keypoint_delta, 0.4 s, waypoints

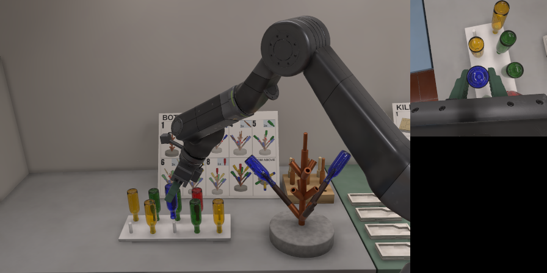R -126 566 987, -49 87 8, 16 0 99, 32. Base. Camera 712, -2 37 93, 100 5 0

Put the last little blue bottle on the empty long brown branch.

R544443395533514544509505479 B500500500
